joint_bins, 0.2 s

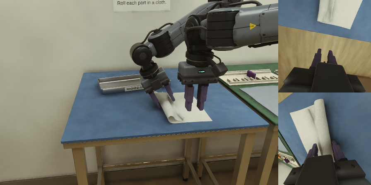R joints -7 -4 -11 74 8 -93 -85, 250 -152 27, -44 0 -90, 90 -1 -44, 50. L joints -12 17 -41 104 -32 -82 -14, 217 61 115, 1 0 -100, -100 1 -1, 24. Torso joints 730. Base. Camera 434 597 405, -10 -91 -41, -99 12 -2

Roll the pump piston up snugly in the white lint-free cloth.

129 128 128 124 128 129 128 54 128 128 128 128 128 128 128 65 128 128 128 128
